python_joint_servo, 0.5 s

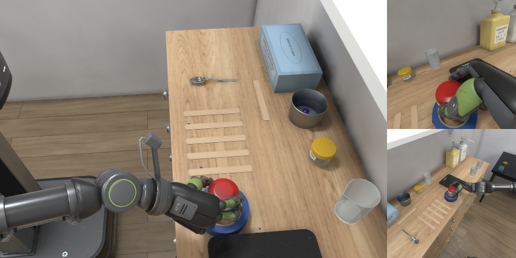R joints 144 79 22 104 49 22 -63, 595 -301 93, 55 55 -63, 71 -71 0, 54, tips 16 14 113, 25 84 113, 7 86 114, -12 47 55, -25 45 51. Torso joints 737. Camera 513 -609 698, 5 61 -79, 100 -8 0
arm.servo_j([2.513, 1.380, 0.389, 1.817, 0.859, 0.378, -1.101])
arm.gripper.move(0.054)
arm.move_thumb(0.016, 0.014, 0.113)
arm.move_index(0.025, 0.084, 0.113)
arm.move_middle(0.007, 0.086, 0.114)
arm.move_ring(-0.012, 0.047, 0.055)
arm.move_little(-0.025, 0.045, 0.051)
torso.move(0.737)

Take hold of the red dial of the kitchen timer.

arm.servo_j([2.437, 1.362, 0.421, 1.800, 0.778, 0.348, -1.014])
arm.gripper.move(0.040)
arm.move_thumb(0.018, 0.036, 0.109)
arm.move_index(0.024, 0.074, 0.113)
arm.move_middle(0.007, 0.075, 0.113)
arm.move_ring(-0.013, 0.048, 0.055)
arm.move_little(-0.025, 0.045, 0.052)
